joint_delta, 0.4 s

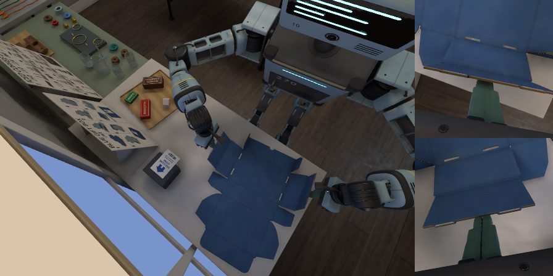R joints 111 50 -81 104 95 -83 -38, 510 -206 111, -2 25 -97, 100 2 -1, 0. L joints 106 55 -74 107 93 -84 -39, 502 235 115, 2 -27 -96, -100 -1 -2, 0. Torso joints 374. Base. Camera 789 -59 915, -34 -21 -92, -50 87 -1

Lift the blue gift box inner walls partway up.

R513515503501500473490505 L513515504497502472486501 B500500500
